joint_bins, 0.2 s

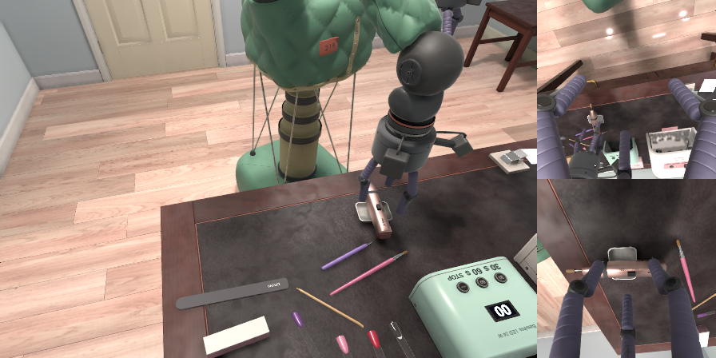R joints 10 52 19 56 -26 52 92, 660 -278 64, 0 0 -100, 100 5 0, 62. L joints -28 36 17 91 -24 49 46, 492 -57 207, 0 0 -100, 0 100 0, 102. Torso joints 228. Camera 916 -652 514, -62 34 -71, 49 87 -1

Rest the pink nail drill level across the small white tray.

124 117 125 132 131 138 127 155 128 128 128 128 128 128 128 255 128
